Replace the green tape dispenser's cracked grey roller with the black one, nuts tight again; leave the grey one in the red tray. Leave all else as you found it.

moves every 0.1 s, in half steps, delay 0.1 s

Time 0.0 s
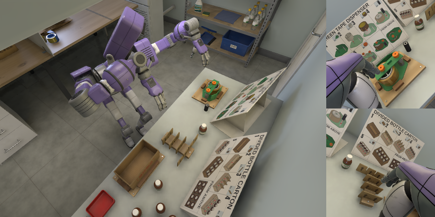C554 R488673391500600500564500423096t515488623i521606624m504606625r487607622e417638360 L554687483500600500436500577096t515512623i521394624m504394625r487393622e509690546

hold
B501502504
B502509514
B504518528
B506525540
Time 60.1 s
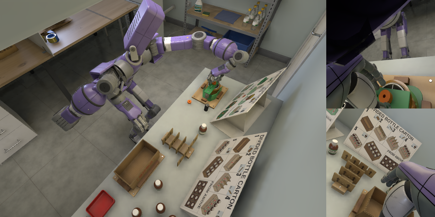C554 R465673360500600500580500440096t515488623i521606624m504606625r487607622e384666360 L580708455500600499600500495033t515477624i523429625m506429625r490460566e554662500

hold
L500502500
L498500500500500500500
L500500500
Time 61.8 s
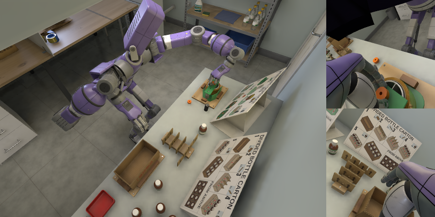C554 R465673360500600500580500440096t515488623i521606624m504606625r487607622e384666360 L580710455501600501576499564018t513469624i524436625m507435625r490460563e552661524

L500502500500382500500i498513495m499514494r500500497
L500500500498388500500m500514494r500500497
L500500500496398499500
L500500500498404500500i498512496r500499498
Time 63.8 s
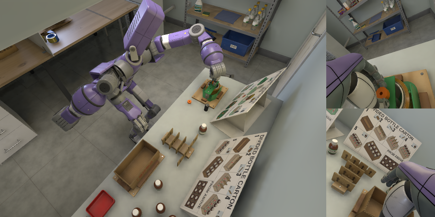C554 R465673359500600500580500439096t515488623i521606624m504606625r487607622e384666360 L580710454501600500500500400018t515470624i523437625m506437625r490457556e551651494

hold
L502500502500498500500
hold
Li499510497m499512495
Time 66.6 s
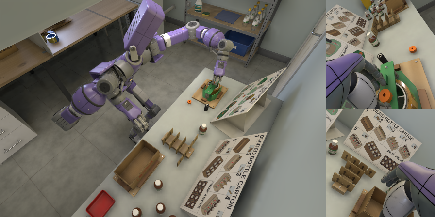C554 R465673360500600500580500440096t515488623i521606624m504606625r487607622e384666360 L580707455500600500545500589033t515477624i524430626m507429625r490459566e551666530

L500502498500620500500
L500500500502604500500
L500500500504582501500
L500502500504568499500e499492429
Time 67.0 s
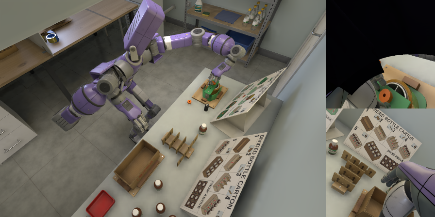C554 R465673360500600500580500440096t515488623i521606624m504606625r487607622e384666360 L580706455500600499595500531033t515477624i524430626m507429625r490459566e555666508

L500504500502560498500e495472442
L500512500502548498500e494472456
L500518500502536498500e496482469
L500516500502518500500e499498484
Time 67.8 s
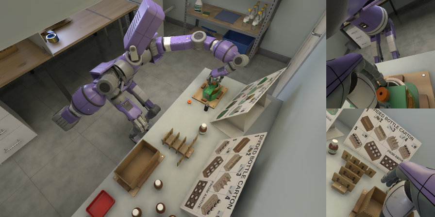C554 R465673360500600500580500440096t515488623i521606624m504606625r487607622e384666360 L580709455500600500599500487033t515477624i524430626m507429625r490459566e554661498

L500502500500496500500t500494500i500507500m500505500
L500502500500492498500i500507499m500505500
L500500500t500495500m500505500
L500498500500496500500t500499500m500501500
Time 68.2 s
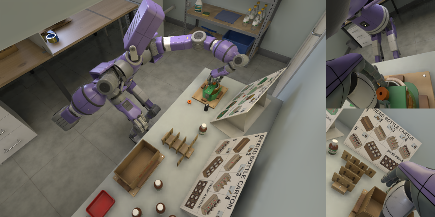C554 R465673360500600500580500440096t515488623i521606624m504606625r487607622e384666360 L580710455501600500600499490023t515472625i524436626m507434626r490459566e554661499

L500500500500484500500t501489497i499507498m499505498r500500499
L500500500500464500500t502479493i498512497m499510496r500500497
L500500500498430500500t503473489i497515495m499513494e500496565
L500500500498400500500t503477492i497512496m500511495r500500497
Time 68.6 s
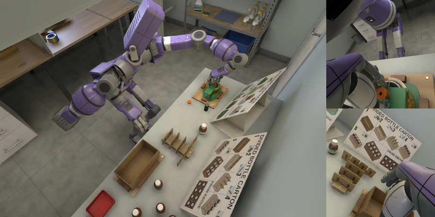C554 R465673360500600500580500440096t515488623i521606624m504606625r487607622e384666360 L580710455501600501600499509018t515470624i524437625m506435625r490459564e554661506

L500498500500384500500t502482494i498511496m500509496r500500497e488494618
L500498500500380500500t503480493i498512496m500510496
L500502498498380500500t505476491i498512496m499512495r500500497
L504504499498378500500t507475490m498513495
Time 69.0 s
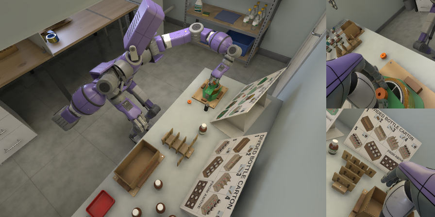C554 R464673360500600500580500440096t515488623i521606624m504606625r487607622e384666360 L580709455501600502562498579017t513469624i524440625m507434625r490459560e550661530

L502500498498388500500t504475490i498511496m499513495r500499497
L502500500498398500500
L500500500498406500500e477506548
L500502500500406500500t501477491i497513496r500499499e488522530
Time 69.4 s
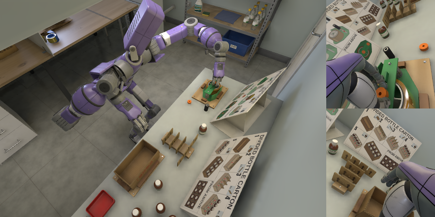C554 R465673360500600500580500440096t515488623i521606624m504606625r487607622e384666360 L580710455500600501489499599017t517468624i524438625m506435625r490458557e544662544

L502500500500406500500e497526514
L502500500500402500500e507524495
L502500500500398500500e517516475
L502502500500392500500
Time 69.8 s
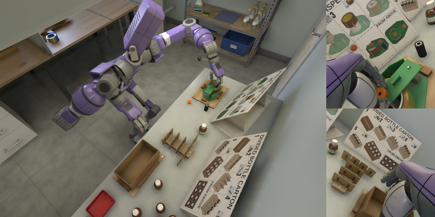C554 R465673360500600500580500440096t515488623i521606624m504606625r487607622e384667360 L579710454499600500429499570017t517468624i524438625m506435625r490458556e545666544

L504502501500382500500t500477491i498513495r500499499
L504502503500380500500e532472408
L502502502502380500500e528468395
L502502502502378500500e521468388
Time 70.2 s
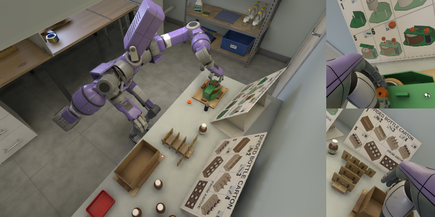C554 R465673359500600500580500440096t515488623i521606624m504606625r487607622e384666360 L580709454499600499400499495017t516469624i524439625m506435625r490457556e552662527

L500502502502378500500e509456388
L500502502502380500500e497448396
L499500504502380500500e490452402
L499500504502382500500e487464410
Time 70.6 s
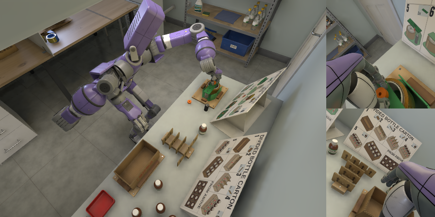C554 R465673360500600500580500440096t515488623i521606624m504606625r487607622e384666360 L580710454500600499440499420017t516469624i524439625m506435625r490457555e552652505

L499502504502380500500t499476491e486480422
L500502502500406500500e490490445
L498502500500452500500
hold
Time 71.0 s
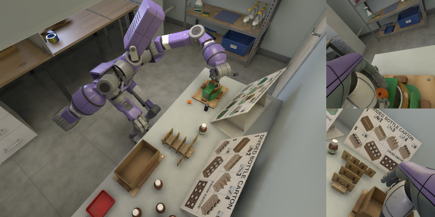C554 R465673360500600500580500440096t515488623i521606624m504606625r487607622e384666360 L581709455501600500510500400017t515469624i524440625m506435625r490457555e550649493

hold
hold
L498502500498506502500t500487496i499505498m500507497
L498500500498512502500t500501500i500501500m500501500
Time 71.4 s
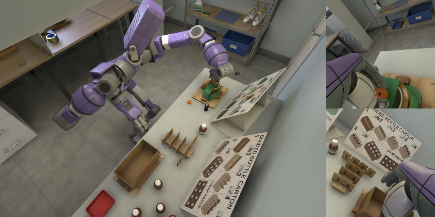C554 R465673360500600500580500440096t515488623i521606624m504606625r487607622e384666360 L581709455501600500511500401017t515470624i524440625m506435625r490457555e550649493

L498492500498524502500i500499500m500499500
L498486500498540500500t499501500i500498500m500498500
L498486500498572500500t499501500i500498500m500497500
L498490500500600500500i500498500m500497500e495474556
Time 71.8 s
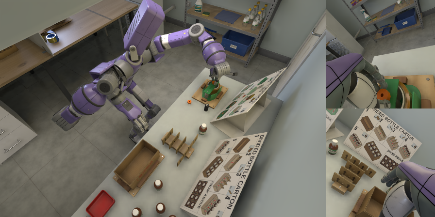C554 R465673360500600500580500440096t515488623i521606624m504606625r487607622e384666360 L580707454500600499482500402022t515472624i525437625m506433625r490457555e550647498

L500496500500616500500t500504500i500493500m500496500r500502504e496480575
L500500500500618502500t500504500i499493500m500498500r500503506e503508590
L498500498500618502500r500502507e509540603
L498500500500618500500r500501506e508564609
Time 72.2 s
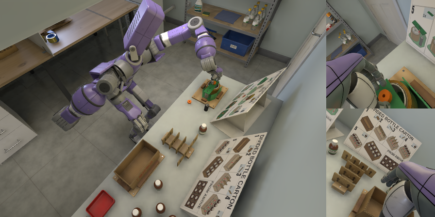C554 R465673360500600500580500440096t515488623i521606624m504606625r487607622e384666360 L580707454499600500414499449031t515476624i524430625m506430625r490459561e550648516

L500500500498616500500e499574614
L500500502498616500500r500500503e488574608
L502500502498618500500m500499500
L502500502498614502500
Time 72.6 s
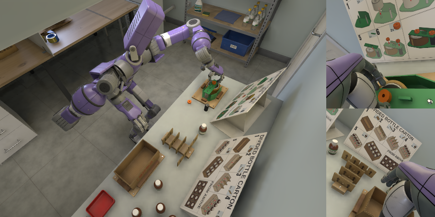C554 R465673360500600500580500440096t515488623i521606624m504606625r487607622e384666360 L580707454500600501405499530032t515477624i524430625m506430625r490460566e548662537

L500500502498610502500
L500500502498604502500
L502500500498600502500e493512513
L504500501498600502500
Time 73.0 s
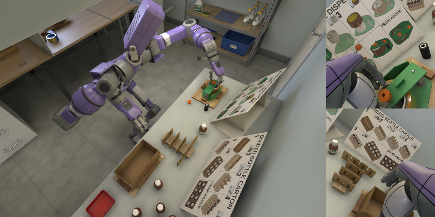C554 R465673360500600500580500440096t515488623i521606624m504606625r487607622e384666360 L580707455500600501453499588032t515477624i524430625m506429625r490459566e544667546

L502500500498602502500
L502502500500606502500
L502502498500612500500e533498433
L500500498500616500500
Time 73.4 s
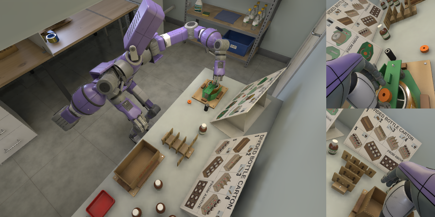C554 R465673360500600500580500440096t515488623i521606624m504606625r487607622e384666360 L580707455500600501526499597032t515477624i524430625m506429625r490459566e549668537

L500498498500618500500
L500502498502616502500e526490383
L500502498502612500500
L500500500502594500500
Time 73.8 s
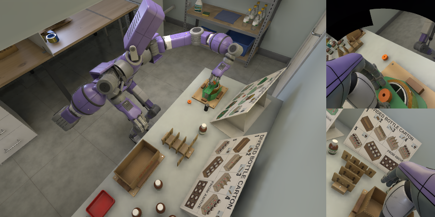C554 R465673360500600500580500440096t515488623i521606624m504606625r487607622e384666360 L580707455500600499589500545032t515477624i524430625m506429625r490459566e555666515

L500502500502572500500
L500502500502566498500e498480435
L500506500502556498500e494464448
Re500498502 L500512500502542498500e493470462
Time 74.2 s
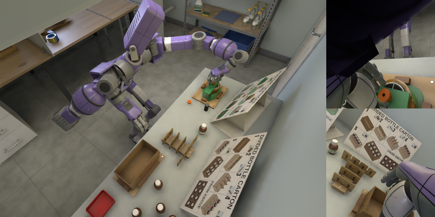C554 R465673360500600500580500440096t515488623i521606624m504606625r487607622e384666360 L580707454500600499600500499032t515477624i524430625m506429625r490459566e554663501

L502516502502526498500e496488477
Le498500491
L500502500
L498500500500500500500
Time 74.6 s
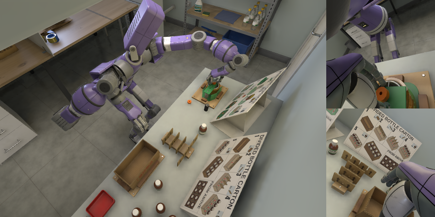C554 R465673360500600500580500440096t515488623i521606624m504606625r487607622e384666360 L580709455501600500599499487032t515477624i524430625m506429625r490459566e554662499

L500500500
hold
hold
L500500500500496500500t500496500i500504500m500504500
L500500498500492500500
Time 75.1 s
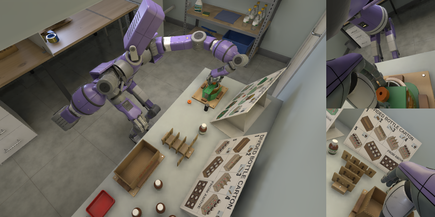C554 R465673360500600500580500440096t515488623i521606624m504606625r487607622e384666360 L580709455500600500599500488031t515476624i524430625m506430625r490459566e554662499

Lt500496500i500504500m500504500
L500500500500496500500t500497500i500504500m500504500
L500500502500484500500t500497500i500504500m500504500
L500500500500464500500t500497500i500499500m500504500
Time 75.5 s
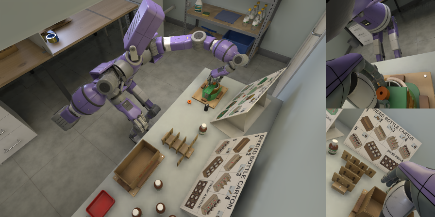C554 R465673360500600500580500440096t515488623i521606624m504606625r487607622e384666360 L580709455500600500600500495022t515472624i524435625m506435625r490459566e554662500

Re500500500 L502500500500430500500t501492498i499503499m500503499r500500499e501496561
L500502500500400500500t503481494i498509497m500508496r500500497
L499500504500384502500t504476491i498513496m500510495e487492622
L500500502498380502500t505475491i498513496m499511495r500500497
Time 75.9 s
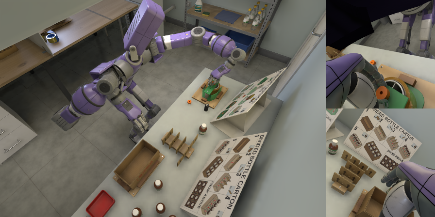C554 R465673360500600500580500440096t515488623i521606624m504606625r487607622e384666360 L580710455501600501583499555019t513469623i523435625m507435625r490459564e553661517

L500500502498378500500m499512495r500500497
L500500502498380500500
L500500500498388500500i498513496r500500497
L498500500498402500500
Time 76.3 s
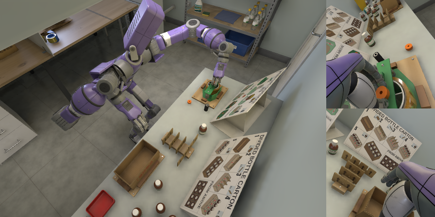C554 R465673360500600500580500440096t515488623i521606624m504606625r487607622e384666360 L580710455500600501514499599018t514469624i523435625m506436624r490459560e547661539

L498500498498408500500r500499497e477510548
L498500498498408500500e488522528
L500500498498406500500e497528516
L500500498500404500500t506476491r500499498e507522495
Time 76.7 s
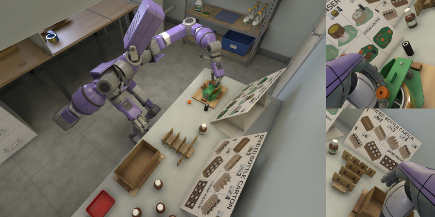C554 R465673360500600500580500440096t515488623i521606624m504606625r487607622e384666360 L580710455500600500449500586018t513469624i523436625m506436624r490458557e544665546

L500500498500400500500e520516471
L500500498500392500500
L502500498500384500500
Re500502500 L502500498502382498500e534470405
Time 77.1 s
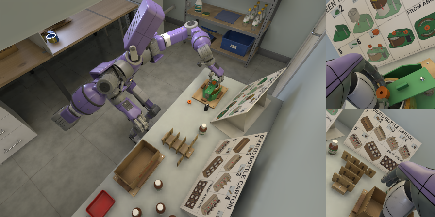C554 R465673360500600500580500440096t515488623i521606624m504606625r487607622e384666360 L580710455499600499404499526018t514469624i523436625m506437624r490458556e549666537

L503500496502380498500
L502500498502378500500e521464388
L500502498504378501500e509450388
L502502500504378501500e497438389
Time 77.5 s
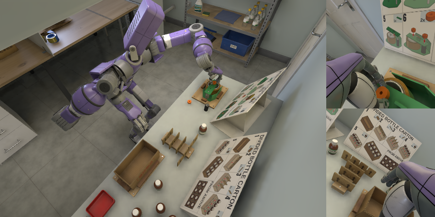C554 R465673360500600500580500440096t515488623i521606624m504606625r487607622e384666360 L580710454500600498417499444018t514470624i523436625m506437624r490458556e553658516

L502500500504380501500e489448398
L502500500502378500500e487466408
L502500502502378500500e487480418
L502500502502402500500
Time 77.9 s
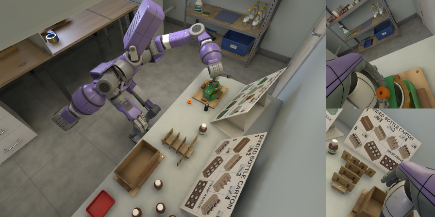C554 R465673360500600500580500440096t515488623i521606624m504606625r487607622e384666360 L580709454501600499489499401018t514470624i523436625m506437624r490458556e551650497

L502500500502450500500t505475490m500510496r500499500
L500500502502486502500
hold
hold
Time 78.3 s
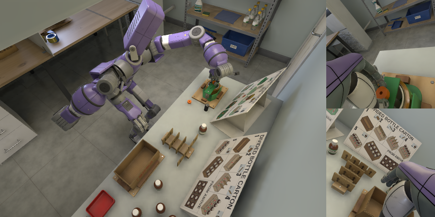C554 R465673360500600500580500440096t515488623i521606624m504606625r487607622e384666360 L580709454501600500511500401018t514470623i523436625m506436624r490457556e550651494

hold
L502500500500506502500t503486496i499507498m500506498
L502500500500512502500t500499500i500501500m500501500
L500492502500522500500t500501500i500499500m500499500
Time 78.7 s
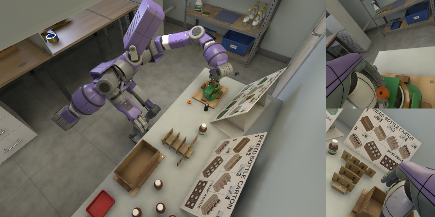C554 R465673360500600500580500440096t515488623i521606624m504606625r487607622e384666360 L580709454500600500507499400020t513471624i523436625m506436625r490457556e550650494

L500484502502538500500t500501500i500498500m500498500e493476515
L500484500502570502500t500500499i500498500m500498500
L500490500500598502500t500501500i500497500m500498500
L498496500500616500500t500503500i500497500m500497500e498482577
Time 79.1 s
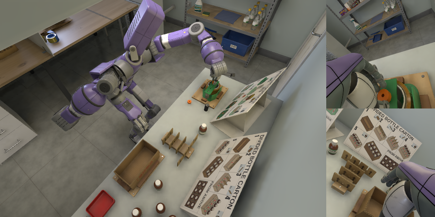C554 R465673359500600500580500440096t515488623i521606624m504606625r487607622e384666360 L580707454500600500462500408024t513473624i523433625m506434625r490457556e550646501

L498500500500618500500t501504500i500497500m500497500r500502504e501504590
L498500500500616500500t501503500m500497500r500503506e505532601
L498500500500614502500i500498500r500503507e505558611
L498500502500618500500r500501506e499574614
